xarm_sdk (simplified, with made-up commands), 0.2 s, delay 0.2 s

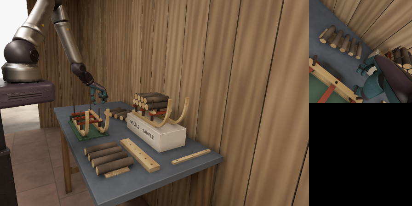R 457 65 172, 1 0 -100, 98 -18 1, 32, tips 15 23 124, 24 70 125, 6 70 125, -10 41 64, -22 39 57. Base. Camera -205 -905 465, 76 61 -24, 63 -77 4
arm.set_servo_cartesian([456.6, 64.8, 171.9, 179.3, -0.1, 79.5])
arm.set_gripper_position(284)
arm.move_thumb(14.7, 23.0, 124.1)
arm.move_index(23.7, 69.9, 125.1)
arm.move_middle(6.1, 70.3, 124.6)
arm.move_ring(-9.8, 41.1, 64.1)
arm.move_little(-21.7, 39.1, 57.5)
base.move(0.0, 0.0, 0.0)

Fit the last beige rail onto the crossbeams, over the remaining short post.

arm.set_servo_cartesian([447.1, -30.0, 201.8, 179.2, -0.5, 95.4])
arm.set_gripper_position(283)
arm.move_thumb(14.6, 22.6, 123.6)
arm.move_index(24.0, 70.4, 125.0)
arm.move_middle(6.1, 71.0, 124.7)
arm.move_ring(-9.9, 40.2, 65.5)
arm.move_little(-20.7, 39.1, 59.5)
base.move(-0.1, -0.1, 0.0)
